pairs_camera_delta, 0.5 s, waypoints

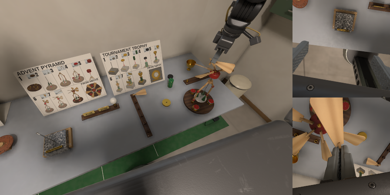R 316 -174 565, -4 56 83, -56 68 -48, 3. L -528 -26 316, 0 58 81, 96 -24 17, 110. Base. Head -17 54. Camera 1491, 0 -58 -81

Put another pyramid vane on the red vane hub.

R: position x=+72 y=+27 z=+37 rotation rx=-0.2 ry=+3.9 rz=+5.0 grip=-3 | L: position x=+0 y=+0 z=+0 | base forward=+0 left=+0 turn_left=+0.0
